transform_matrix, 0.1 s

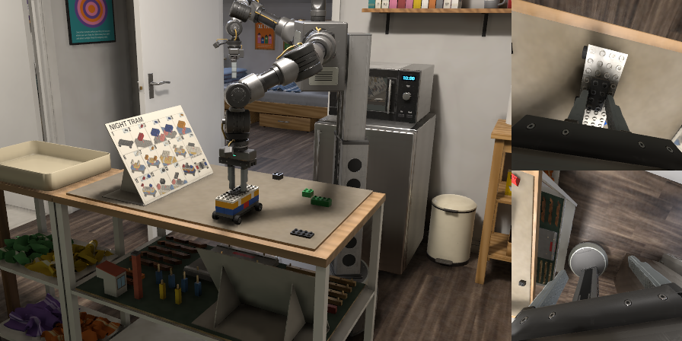R 403 -216 351, 0 0 -100, 0 -100 0, 110. L 385 698 107, 0 0 -100, 86 -52 0, 32. Base. Camera 376 2264 637, -3 -96 -29, -100 3 0
right matrix: 1.000 -0.001 0.000 0.403 -0.001 -1.000 0.000 -0.216 0.000 0.000 -1.000 0.351; gripper: 0.110
left matrix: 0.518 0.856 0.002 0.385 0.856 -0.518 0.000 0.698 0.001 0.002 -1.000 0.107; gripper: 0.032
base: 0.000 0.000 0.000

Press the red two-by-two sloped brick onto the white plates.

right matrix: 1.000 -0.001 0.000 0.404 -0.001 -1.000 0.000 -0.215 0.000 0.000 -1.000 0.351
left matrix: 0.518 0.856 0.001 0.386 0.856 -0.518 -0.001 0.698 0.000 0.002 -1.000 0.116
